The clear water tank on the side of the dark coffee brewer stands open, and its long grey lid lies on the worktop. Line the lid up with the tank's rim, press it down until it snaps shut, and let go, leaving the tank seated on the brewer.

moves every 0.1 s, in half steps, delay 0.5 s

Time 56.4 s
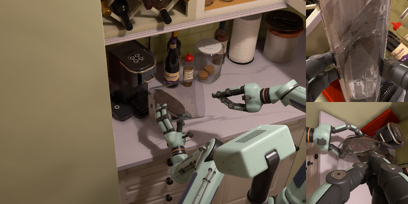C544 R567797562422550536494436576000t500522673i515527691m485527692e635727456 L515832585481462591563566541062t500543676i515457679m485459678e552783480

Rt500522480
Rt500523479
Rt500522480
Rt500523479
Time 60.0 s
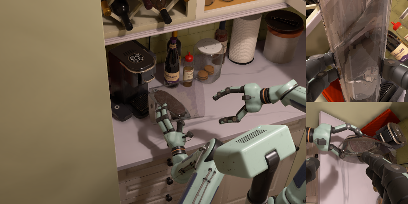C544 R567797562422550536494436576076t500422676i515515686m485527688e635727456 L515832585481462591563566541062t500543676i515457679m485459678e552783480

Ri500495496m500494497
Ri500494496m500494496
Ri500494495m500495496
Ri500495495m500495496
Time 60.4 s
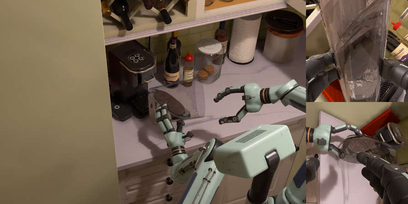C544 R567797562422550536494436576068t500422676i515506682m485518685e635727456 L515832585481462591563566541062t500543676i515457679m485459678e552783480

Ri500496495m500495496
Ri500496495m500495496
Ri500495495m500495495
Ri500495494m500495495
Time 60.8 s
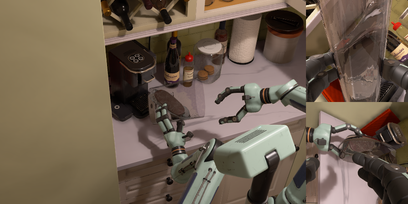C544 R567797562422550536494436576060t500422676i515499677m485510680e635727456 L515832585481462591563566541062t500543676i515457679m485459678e552783480

Ri500496494m500495495
Ri500496494
Ri500496494m500498498
Ri500496494
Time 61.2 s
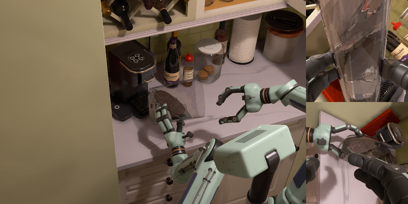C544 R567797562422550536494436576054t500422676i515493670m485504675e635727456 L515832585481462591563566541062t500543676i515457679m485459678e552783480

Ri500497494
Ri500497494
Ri500497494
Rt500501500i500498494
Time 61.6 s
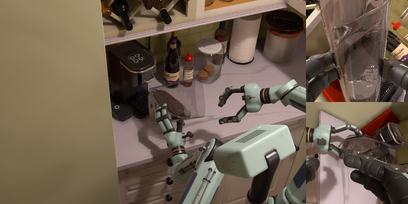C544 R567797562422550536494436576048t500422676i515487663m485499670e635727456 L515832585481462591563566541062t500543676i515458679m485459678e552783480

Rt500502500i500498494
Ri500498494
Ri500498494
Ri500499494
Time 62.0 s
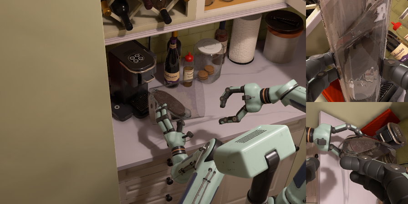C544 R567797562422550536494436576046t500422677i515483655m485498669e635727456 L515832585481462591563566541062t500543676i515458679m485459678e552783480

Ri500499495
Rt500501500
Rt500502500
Rt500503500
